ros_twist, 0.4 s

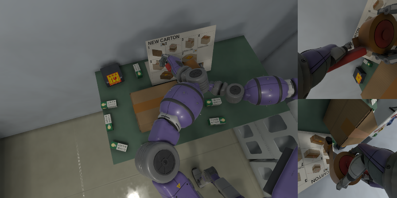R 634 -70 286, 100 3 0, -3 86 -51, 96, tips 17 -14 122, 22 111 122, 5 104 125, -13 99 121. L 663 62 341, 33 44 -83, -91 39 -15, 0, tips 64 -96 79, 23 -69 101, 5 -72 108, -12 -68 103. Base. Camera 351 280 987, 32 -15 -94, -41 -91 0

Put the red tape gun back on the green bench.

right_twist: {linear: {x: 0.000, y: 0.000, z: 0.000}, angular: {x: 0.00, y: 0.00, z: 0.00}}
right_gripper: {position: 0.093}
right_thumb: {thumb_x: -0.003, thumb_y: -0.001, thumb_z: 0.000}
right_index: {index_x: 0.000, index_y: 0.000, index_z: 0.000}
right_middle: {middle_x: 0.000, middle_y: 0.000, middle_z: 0.000}
right_ring: {ring_x: -0.001, ring_y: -0.007, ring_z: 0.001}
left_twist: {linear: {x: 0.000, y: -0.002, z: 0.003}, angular: {x: 0.00, y: 0.00, z: 0.00}}
left_gripper: {position: 0.000}
left_thumb: {thumb_x: 0.000, thumb_y: 0.000, thumb_z: 0.000}
left_index: {index_x: -0.001, index_y: 0.006, index_z: 0.002}
left_middle: {middle_x: 0.000, middle_y: -0.006, middle_z: 0.000}
left_ring: {ring_x: -0.001, ring_y: -0.016, ring_z: 0.003}
cmd_vel: {linear: {x: 0.000, y: 0.000}, angular: {z: 0.000}}
